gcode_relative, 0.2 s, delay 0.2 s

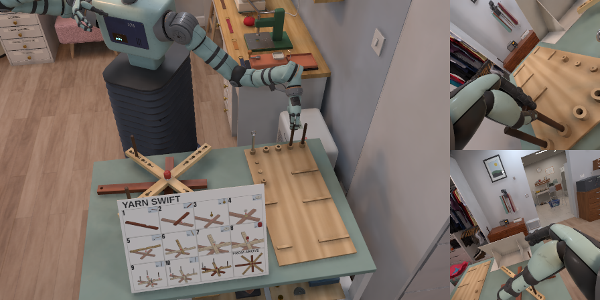R 342 72 499, -2 91 -42, 100 4 4, 81, tips 13 -10 103, 18 89 104, 3 90 105. L 210 760 124, 17 9 -98, -86 -47 -19, 3, tips 13 -29 104, 20 -42 105, 6 -48 105. Base. Camera 1385 941 1185, -65 -26 -72, -36 93 -1

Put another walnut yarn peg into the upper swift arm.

T2 G91 G1 X0.5 Y-0.4 Z12.7 A0.0 B0.0 C0.0 S0.0
